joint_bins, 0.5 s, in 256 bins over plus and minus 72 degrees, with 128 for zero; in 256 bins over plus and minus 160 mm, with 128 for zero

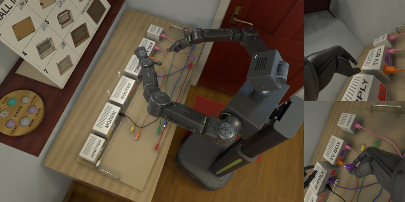R joints 60 48 -67 98 62 -51 134, 610 -128 130, 32 86 -39, 47 -50 -73, 2, tips 13 29 104, 13 49 105, 6 38 53, -9 36 47, -18 35 43. L joints 92 19 -117 68 21 -12 87, 715 12 144, 40 -25 -88, -75 47 -47, 3, tips 13 -28 105, 13 -51 106, 5 -36 62, -8 -34 56, -18 -33 50. Torso joints 728. Base. Camera 126 672 1397, 25 -33 -91, -76 -64 3

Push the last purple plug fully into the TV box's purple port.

127 108 129 100 127 123 146 0 128 128 128 128 128 128 128 128 128 128 128 128 128 128 128 116 109 127 96 130 139 125 12 128 128 128 128 128 128 128 128 128 128 128 128 128 128 128 128 128 128 128
